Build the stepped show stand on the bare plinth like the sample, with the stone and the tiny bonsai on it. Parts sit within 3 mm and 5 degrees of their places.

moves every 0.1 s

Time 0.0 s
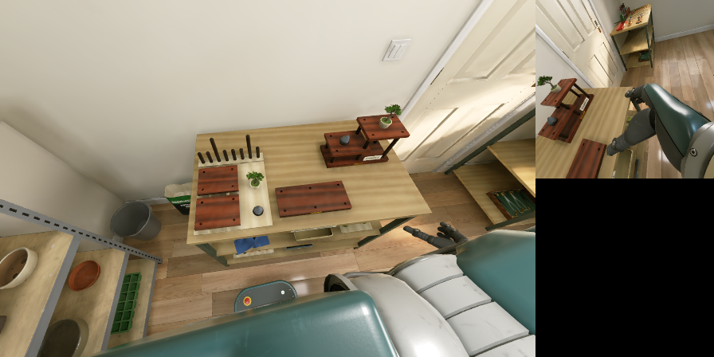C558 R610629292483558580598514510096t515488623i521606624m504606625r487607622l472604602e616528272

R499500499
B499503500
B496511500
R498499499 B491523500
B487535499
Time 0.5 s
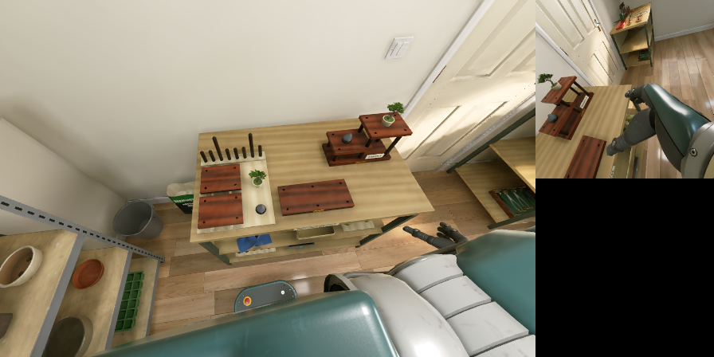C558 R609630291483558580598514510096t515488623i521606624m504606625r487607622l472604602e616528272

B483544499
B480552499
B478557500
B477561499
B476562499
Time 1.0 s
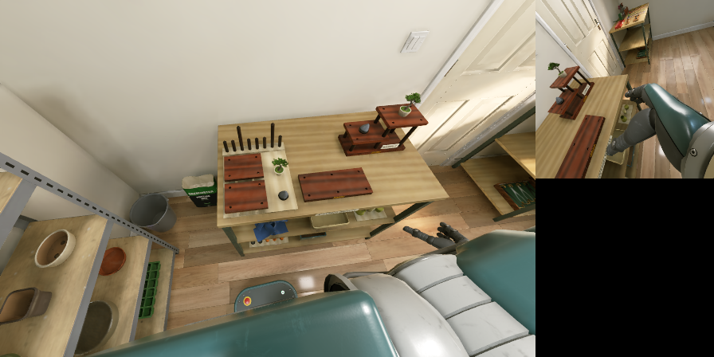C558 R610629292483558580598514510096t515488623i521606624m504606625r487607622l472604602e619528274

B477561499
B478557499
B480552499
B483545499
B486537500
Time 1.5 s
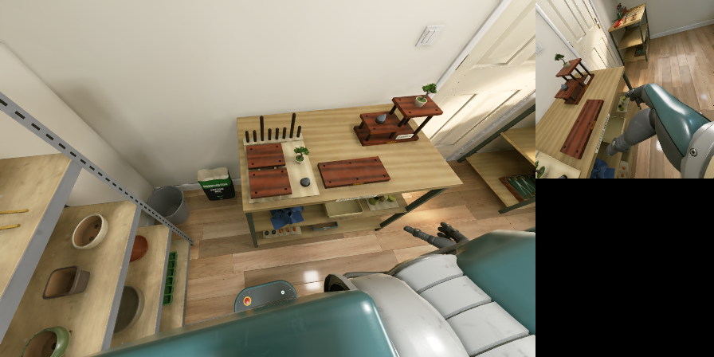C558 R611629292483558580598514510096t515488623i521606624m504606625r487607622l472604602e619528274

B490526500
B494515500
hold
hold
hold
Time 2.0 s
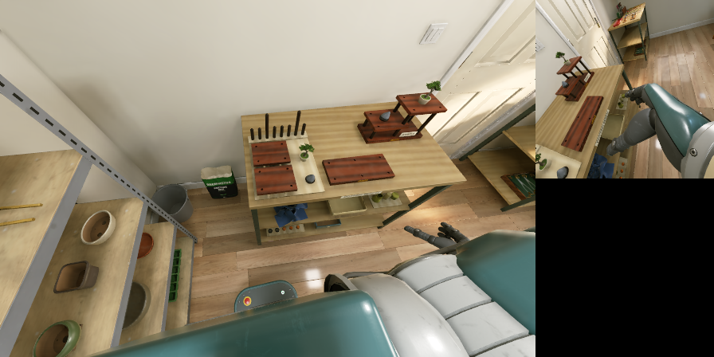C558 R611630292483558580598514510096t515488623i521606624m504606625r487607622l472604602e616528272

hold
hold
hold
hold
hold
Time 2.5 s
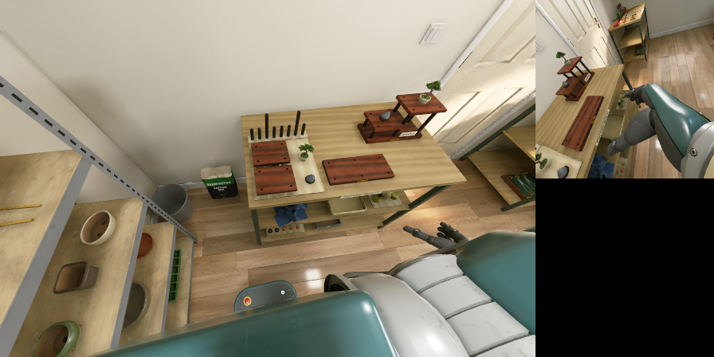C558 R610629292483558580598514510096t515488623i521606624m504606625r487607622l472604602e616528272

hold
hold
R498502499
R498506499e500507500
R499511500e499511501
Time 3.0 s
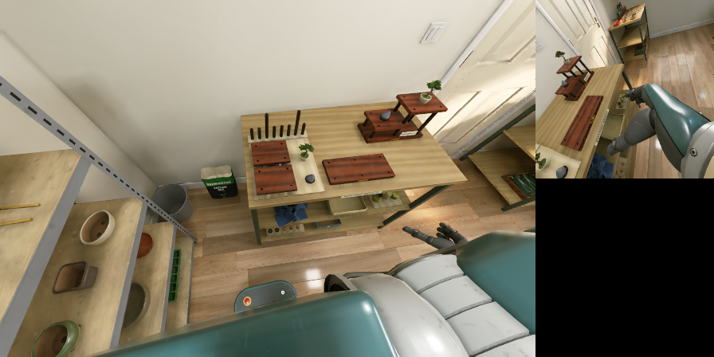C558 R610630292483558580598514510096t515488623i521606624m504606625r487607622l472604602e616528272

R499514500e499514501
R499517500e500517500
R499521499e501521499
R499525499e502525498
R499524499e501524499
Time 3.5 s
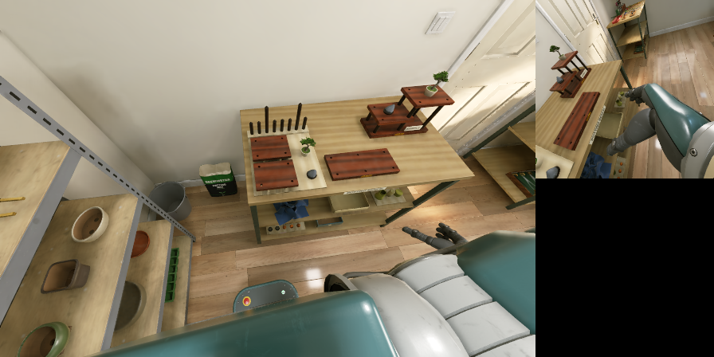C558 R610631292483558580598514510096t515488623i521606624m504606625r487607622l472604602e616529272

R499522500e500522500
R499521500e500521500
R498519500e500520500
R499518499e500518501
R499517499e499518500
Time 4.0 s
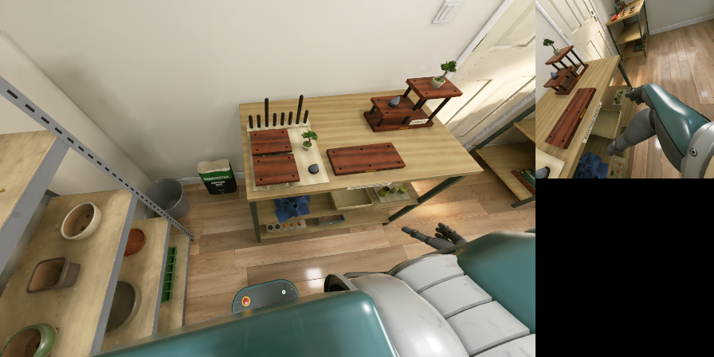C558 R610631292483558580598514510096t515488623i521606624m504606625r487607622l472604602e617529272

R499519499e499519500
R499523500e500523500
R499522499e500523501
R499520499e500521500
R499519500e500519500
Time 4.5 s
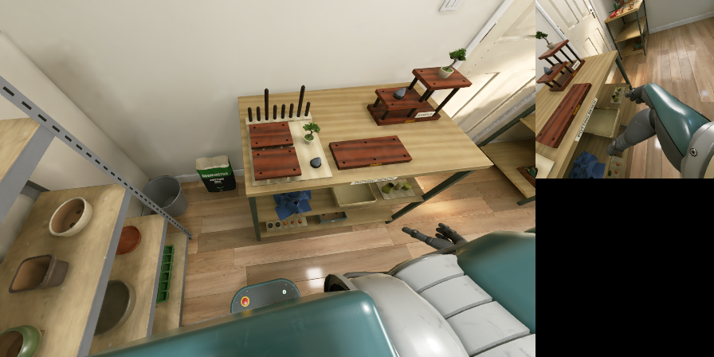C558 R610631292483558580598514510096t515488623i521606624m504606625r487607622l472604602e617529272

R499519500e500519500
R499519499e500519500
R499519499e500520500
R499518500e499518500
R499519500e499519500
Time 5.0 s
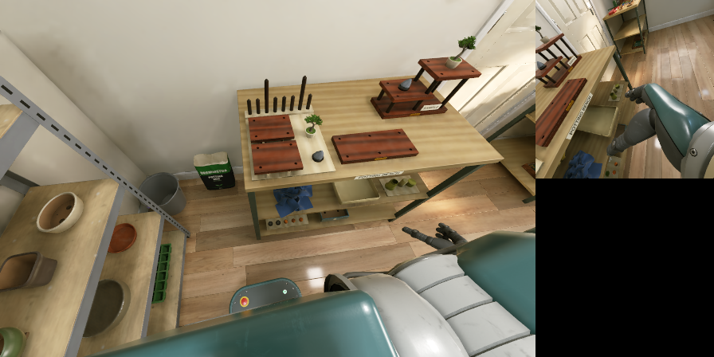C558 R611631292483558580598514510096t515488623i521606624m504606625r487607622l472604602e617529272

R498521500e500522500
R499521499e500521500
R499521499e500521500
R499522499e500523500
R499520500e500521501
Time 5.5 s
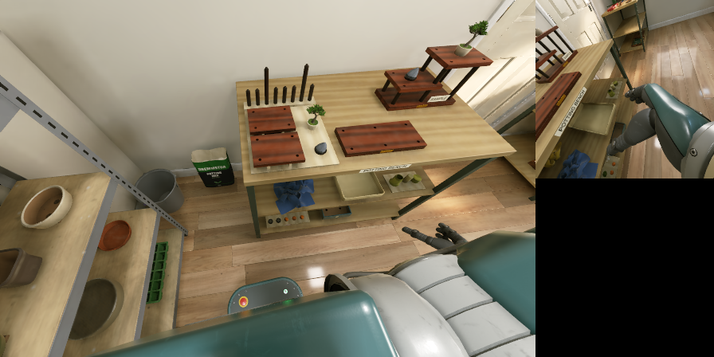C558 R610631292483558580598514510096t515488623i521606624m504606625r487607622l472604602e617529272

R499518500e500518500
R499518500e500518500
R499519499e500519500
R499519499e500520500
R499519500e500519500
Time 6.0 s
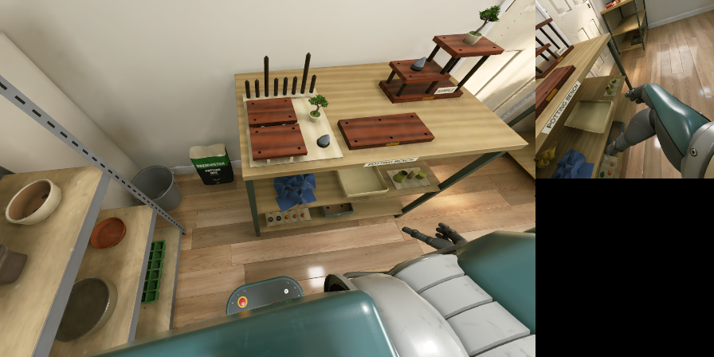C558 R610631292483558580598514510096t515488623i521606624m504606625r487607622l472604602e617529272

R499519500e500520500
R499518500e500518501
R499517499e500518500
R499516499e499517500
R499514499e498515502
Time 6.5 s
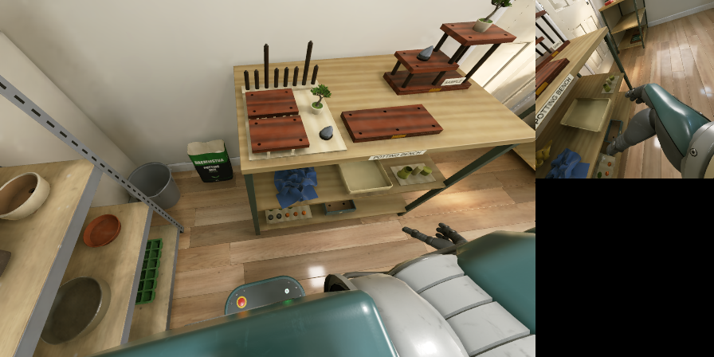C558 R610630292483558580598514510096t515488623i521606624m504606625r487607622l472604602e617529272

R499511500e497511503
R499507500
hold
hold
hold
hold
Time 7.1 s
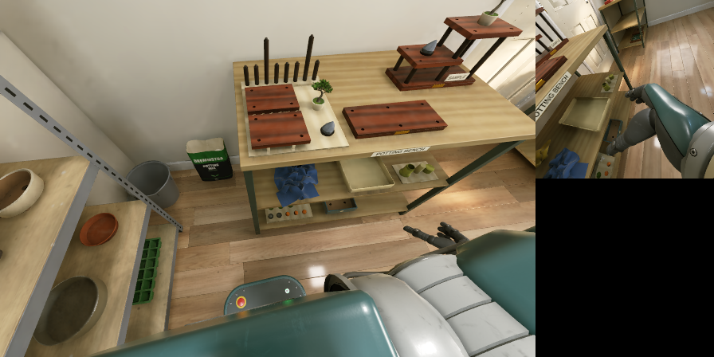C558 R610629292483558580598514510096t515488623i521606624m504606625r487607622l472604602e616528272

hold
Ri501500500r500492501l500499501
Ri502500500m501500500r500462496l502480507
Rm502500500r502437471l505448499
Ri502500500m502500500r502445450l507437472
Rr502471450l505456452
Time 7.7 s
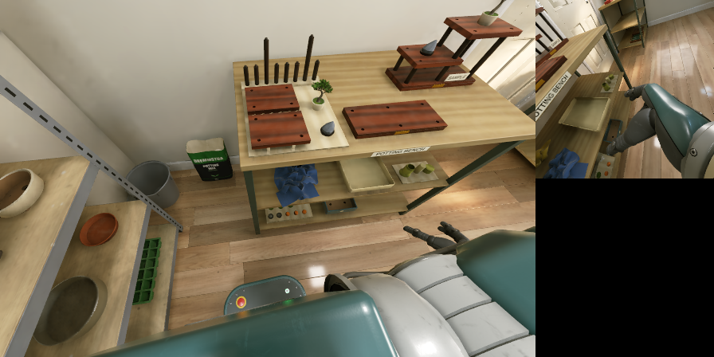C558 R610629292483558580598514510096t515488623i523605624m506606625r489541585l478544592e616528272

Rr501494474l502485459
Rl500500480
Rr501500498
R498496503502500500500l501500498
R496489510504500501500
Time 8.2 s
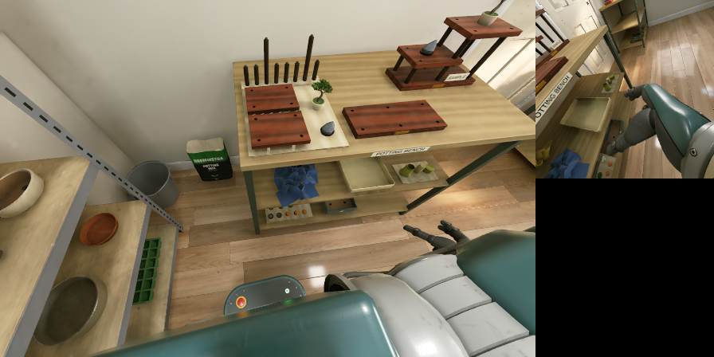C558 R610628293483556581598514511096t515488623i524605624m506606625r490540568l479539560e616528272

R493480519507500501500r500500498
R490473527510500502500
R488467533513500503500
R488464536514500503500r500500499
R488463537514500503500
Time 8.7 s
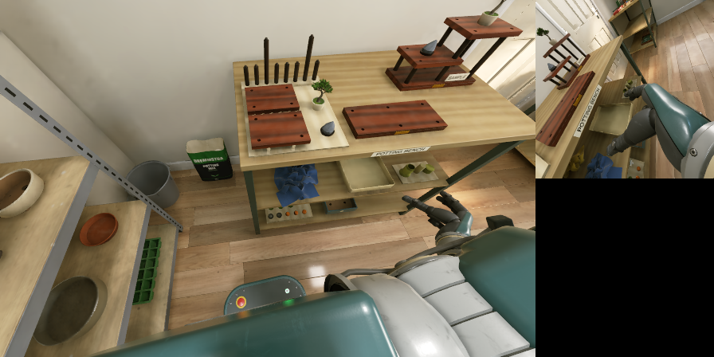C558 R605611309481538591598516514096t515488623i524605624m506606625r490540567l479539560e612518273

R487463537514500503500
R487463537515500502500
R487463537515500502500
R487463537514500503500
R487462537514500503500
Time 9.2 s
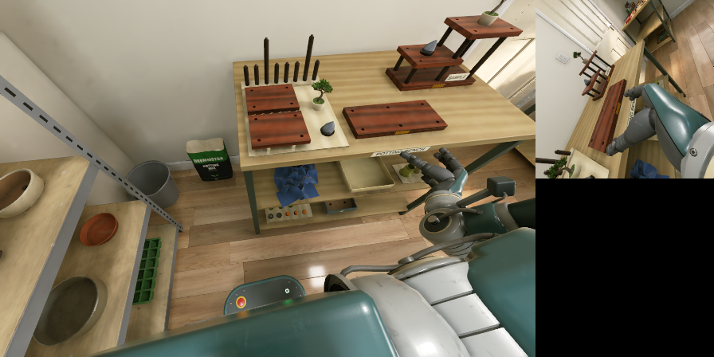C558 R598591329480513597597517518096t515488623i524605624m506606625r490540566l479539560e609510270

R488464535514500503500
R489467533513500502500
R490473527511500502500
R492480520508500502500
R495487512505500501500
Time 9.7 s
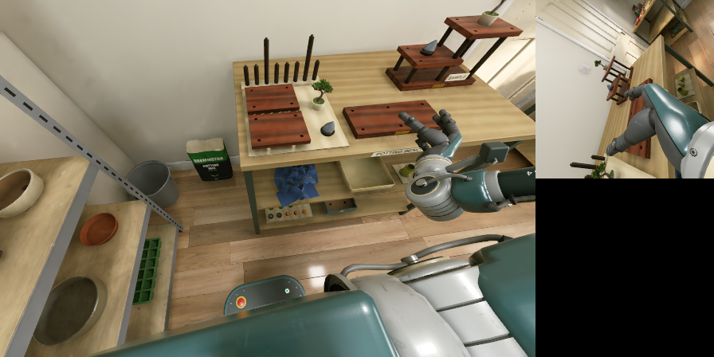C558 R593576344480493598596517521096t515488623i524605624m506606625r490540566l479539560e611510266

hold
hold
hold
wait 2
R498499498
hold
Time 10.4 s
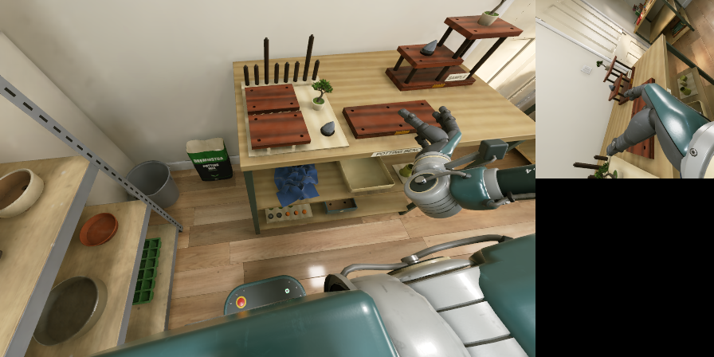C558 R593575344480492598596517521096t515488623i524605624m506606625r490540566l479539560e611510266

hold
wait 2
R498500500500499501500
R497500501501498502500
R495499503501497503500
R494499504501495504500e503503494
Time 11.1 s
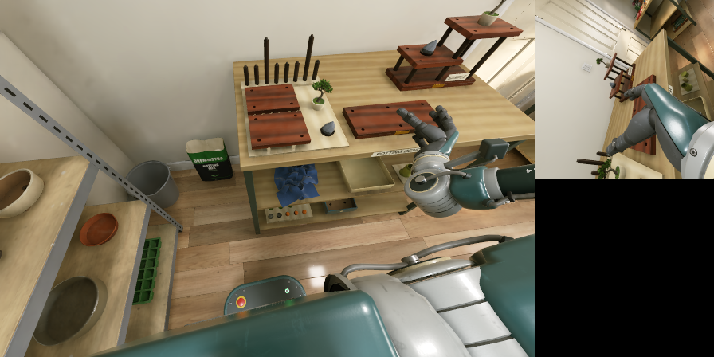C558 R591575346477490597595520525096t515488623i524605624m506606625r490540566l479539560e611510266

R492499506501494505500e506506490
R490499507502493507500e507508489
R487499508502491508500e507509489
R484499509502489508500e508511489
R481498510501488508500e509512487
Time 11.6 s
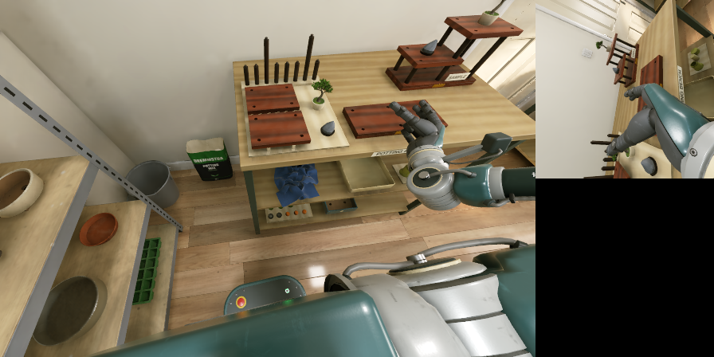C558 R585574350463483591586532541096t515488623i524605624m506606625r490540566l479539560e615515261

R479497510501486508500e509515486
R476496510501485509500e509516487
R472496510501484508500e509519489
R469496510500482507500e508521490
R467496510500481506500e508522492
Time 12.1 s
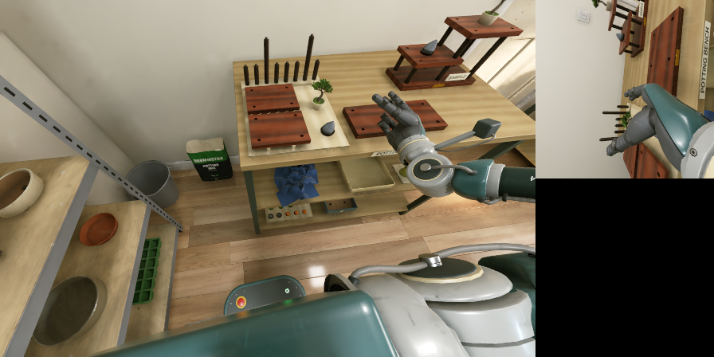C558 R570572356441475577565542564096t515488623i524605624m506606625r490540566l479539560e620525254

R464496508500480505500e507523496
R462496506499479503500e506525497
R460496505498479501500e505524500
R460497504498479498500e504525503
R459498503497479496500e502525507
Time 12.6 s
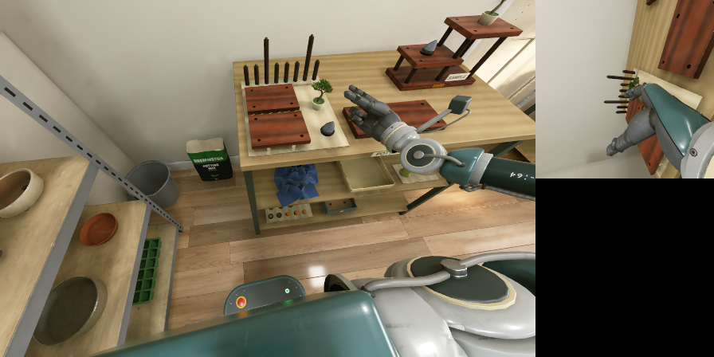C558 R549570358417475550535546582096t515488623i524605624m506606625r490540566l479539560e623538254

R461499503497480493500e501523510
R462501502497482491500e500522514
R465502503497483488500e498518517
R468502504497485486500e497515520
R472502505497488484500
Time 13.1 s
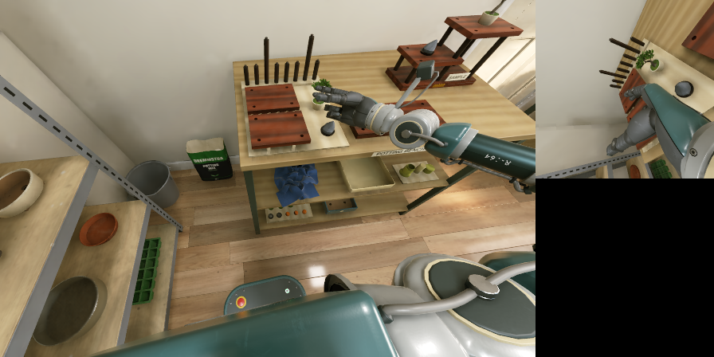C558 R531572359403495523518546587096t515488623i524605624m506606625r490540566l479539560e622548262

R475501506497490482500
R481501509498492480500
R487499512498495480500
R493497514499498480500
R499494516500501479500
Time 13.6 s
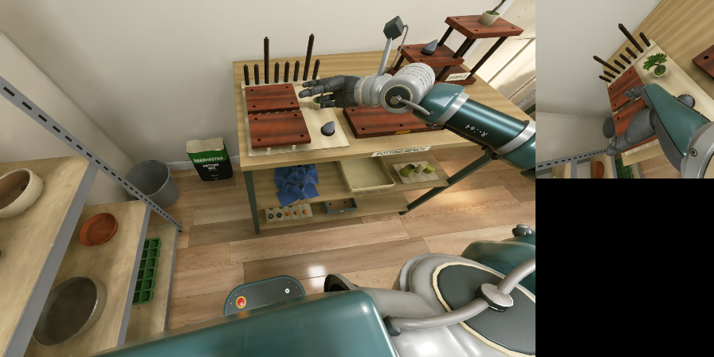C558 R525573365406530513525541587096t515488623i524605624m506606625r490540566l479539560e618554274

R504490517501504479500
R507486518502506480500
R511483519503508481500
R514480518503509482500
R516476516504510484500
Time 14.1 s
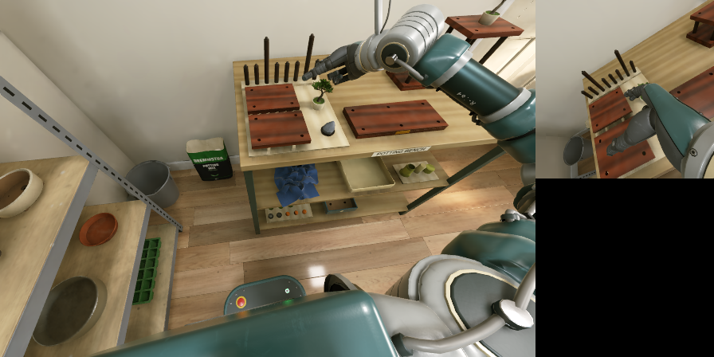C558 R531566376424559526548525584096t515488623i524605624m506606625r490540566l479539560e613555285

R516474514505511486500
R516473512505511487500
R515474510504511489500
R514475508504510491500
R513476506504509492500
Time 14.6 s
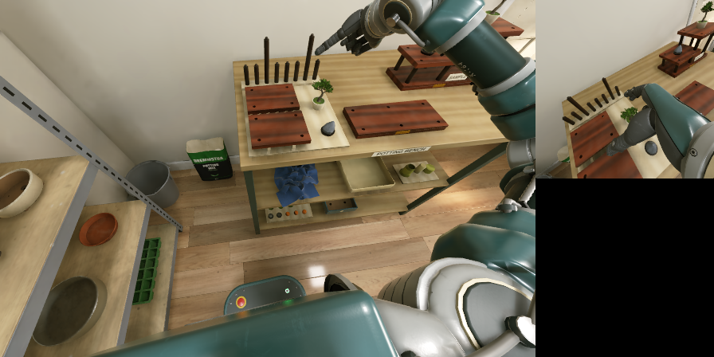C558 R541553383444570544567507574096t515488623i524605624m506606625r490540566l479539560e608552293

R511479504504508493500
R508483503504506495500
R506487501503504497500
R504491500502503498500
hold
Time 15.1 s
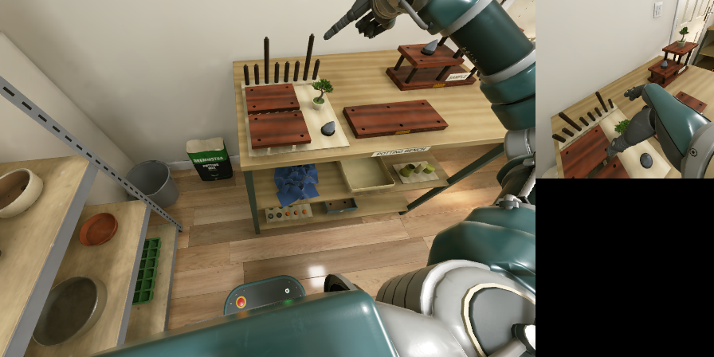C558 R545546385453571552574499568096t515488623i524605624m506606625r490540566l479539560e606550295

hold
R499500499
hold
hold
Re506475491
R498500498
Re506475491
hold
R499499499
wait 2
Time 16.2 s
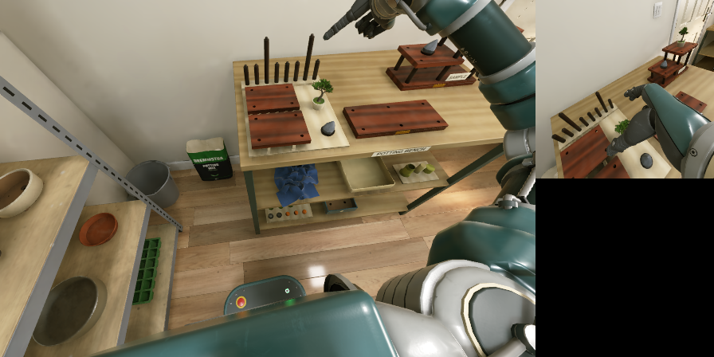C558 R545546385453571552574499568096t515488623i524605624m506606625r490540566l479539560e606550295

hold
R501505507t500503501i500494501m500497500
R502513516499499499500t500509501i500488501m500491500
R504521527t500512501i500486501m500488500
R506525535499498500500t500511501i500488500m500488500
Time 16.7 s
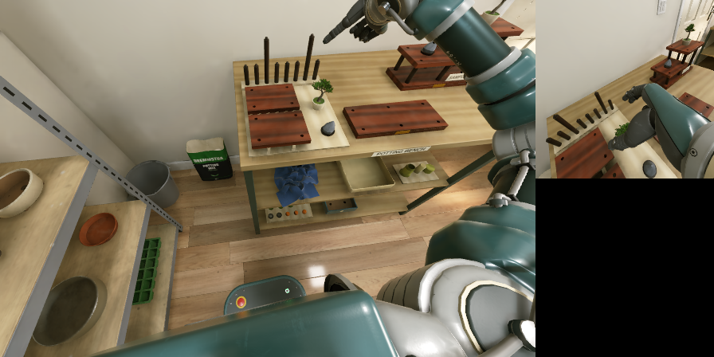C558 R547552393453572550573499569082t515498624i524592626m506597625r490540566l479539560e605551297

R508528540t500511500i500489500m500488500
R508529542500498499500t500512500i500489500m500488500
R508530543500498499500t500511500i500489500m500488500
R508531543499498499500t500511500i500496500m500488500
R508532542499498499500t500508500i500495500m500495500
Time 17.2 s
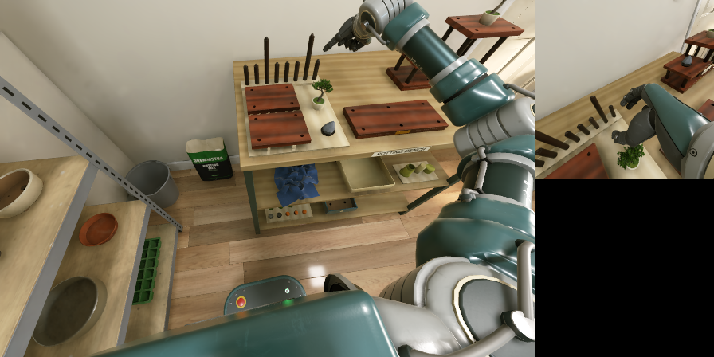C558 R551569417451574547570500572050t515513625i524579626m506578625r490540566l479539560e597556305

R507534541500498499500t500503500m500496500
R507536538500498499500t500503500
R506538535i500498500m500497500
R502537530500499499500t500510499i499495499m500494499r500500498l500500498
R497534525t500501500i500500499m500499500r499500500l500500499
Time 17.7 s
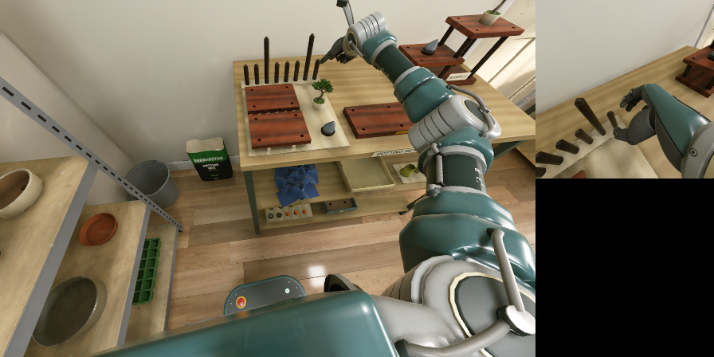C558 R554589436451575544567500574037t515521624i523573625m506573625r490540566l479539559e583562314

R493526518i500501500m500501500l500500501
R492518511r500500501l500500501
R494508504
hold
hold
hold
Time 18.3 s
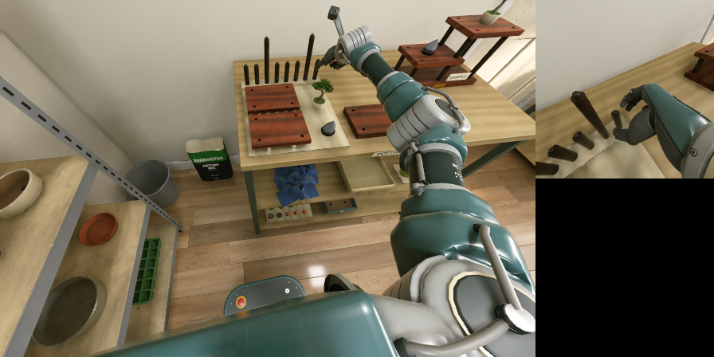C558 R552595440451575545567500574042t515518625i524576625m506576625r490540566l479539560e575564318

hold
R500498499
hold
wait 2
R496503501t500507500i500494500m500495500
R493508504t500513500i500489500m500489500
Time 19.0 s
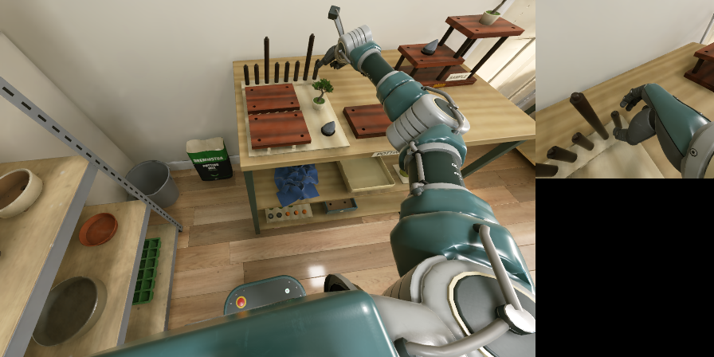C558 R552596441451575545567500574041t515519625i524575625m506575625r490540566l479539560e574564319

R492510505t500513500i500488500m500488500
R493509504t500511500i500489500m500488500
R496505502t500504499i500497499m500498499r500500499
Rt500501500i500498500m500499500
Rt500502499i500498500m500499500
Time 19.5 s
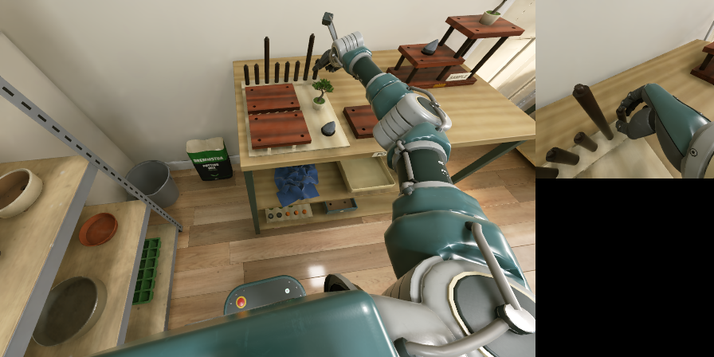C558 R549600444451575545567500574016t515532624i524562625m506563625r490540566l479539560e569565321

Rt500506498i499495499m500496499r500501499l500500499
Rt501509497i499494498m500495498r500500497l501500497
hold
Rt501508498i500496499r500500497
Rm500497499r500500497l501500497
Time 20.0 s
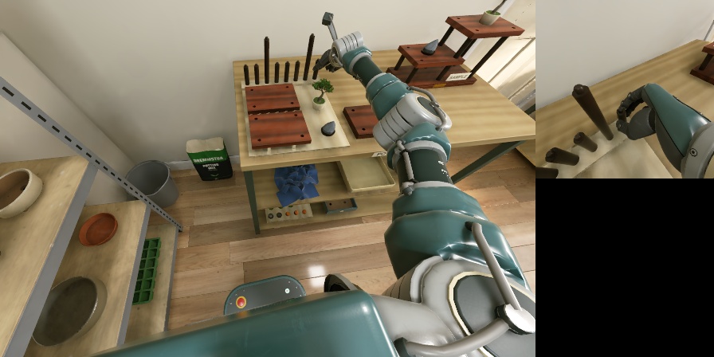C558 R549600444451575545567500574012t515533624i524560625m506561625r490540563l479539557e569565321

hold
Ri499496499r500500497
Rr500500497l500500498
R499497498
R499489497
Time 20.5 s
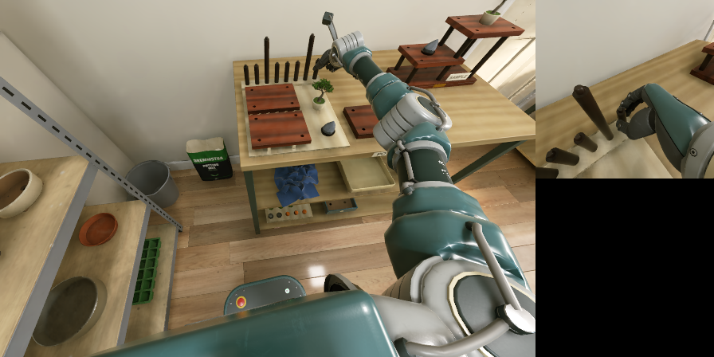C558 R549599444451575545567500574012t515534624i524561625m506561625r491540558l479539553e569565321

R502481496r499501498l500501499
R513478488500501500500
R525480480500503499500
R534485470499504499500r500501499l500501499
R534488464499504499500
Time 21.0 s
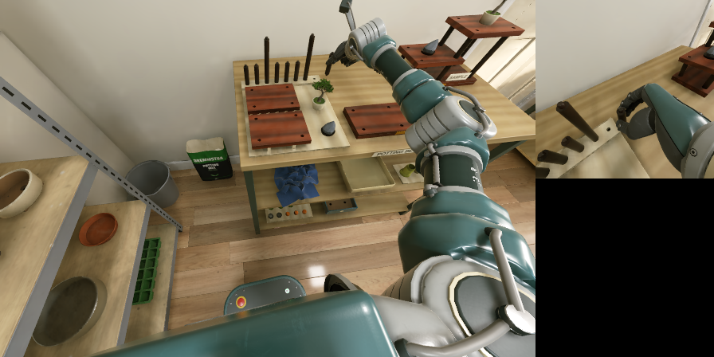C558 R561590434454576546571500571012t515534624i524561625m506561625r490541557l478541552e582562315

R531491459499505499500
R527495455499505499500r500502499l500501499
R524497453499505499500
R522497451499505499500
R516496449499505499500
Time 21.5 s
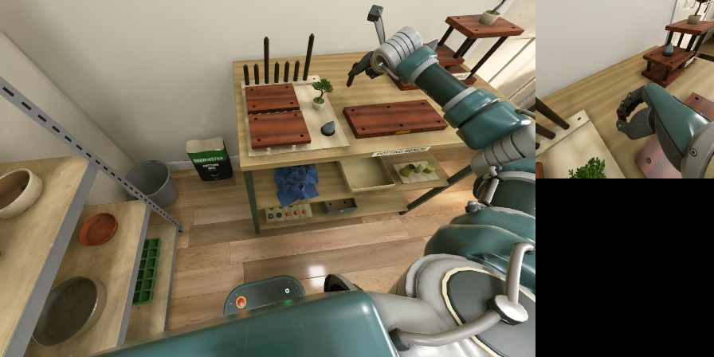C558 R575587411461577550577498563012t515534624i524561625m506561625r490543556l478542551e604561296

R510496449499504499500
R504502454499503499500
R501508462499503499500
R499515477
R499517491
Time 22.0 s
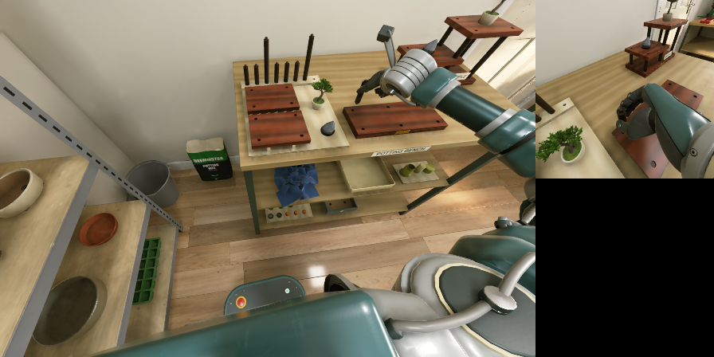C558 R577591393465578551581498559012t515534624i524561625m506561625r490543556l478542551e615557281

R499511498
R499503499
hold
hold
R498502500
R498506501
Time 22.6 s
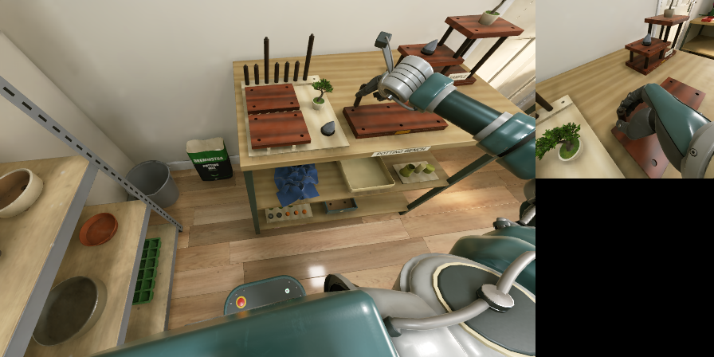C558 R577594393464578551580498559012t515534624i524561625m506561625r490543556l478542551e615558281

R498507500
R499505499
R499505499
R499505499
R499506499
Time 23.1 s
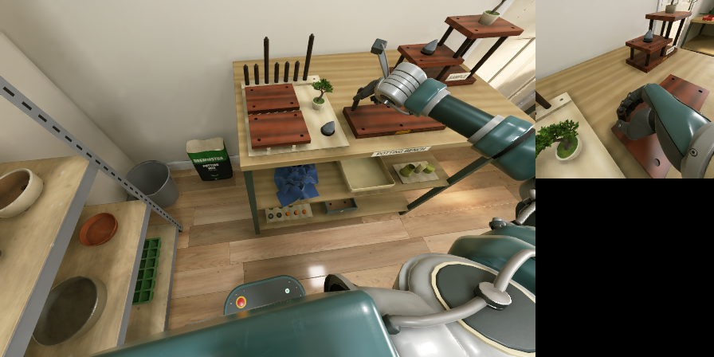C558 R577597393464578551580498559012t515534624i524561625m506561625r490543556l478542551e614559281

R499507498
hold
R500501499
hold
hold
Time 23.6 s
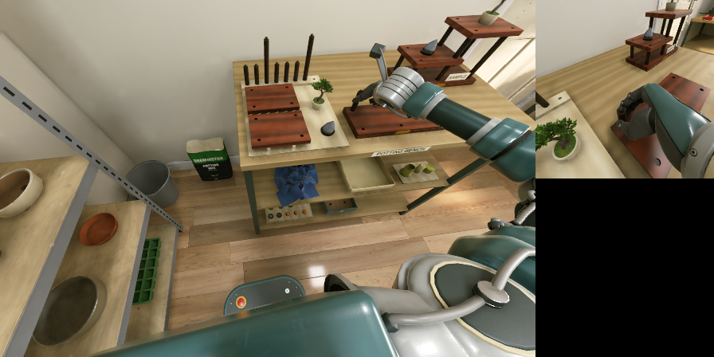C558 R577599393464578551580498559012t515534624i524561625m506561625r490543556l478542551e614559281

Rt501505499m500498500
Rt500502500i500499500m500499500
Rt500499500i500501500m500501500
Rt500499500i500502500m500502500
Rt500498500i500502500m500503500
Rt500498500i500503500m500503500
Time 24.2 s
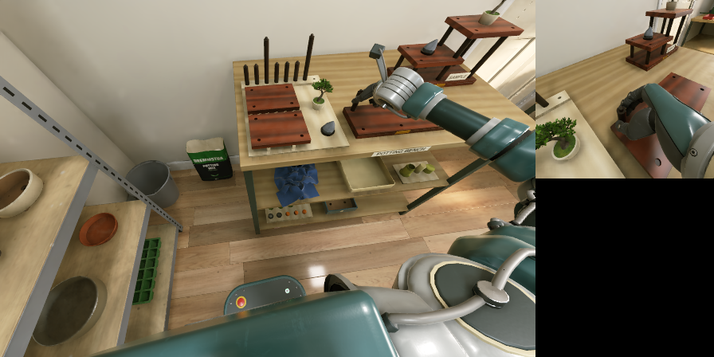C558 R577599393464579551580498559017t516531624i524563626m506563625r490543556l478542551e614559281

Rt500494500i500506500m500506500r500499502l500499501
Rt500489500i500511500m500511500r500497503
Rt500488500i500511500m500510500r500498506l501498505
Rm500507500r500499504l501499504
Rr500500503l501499506
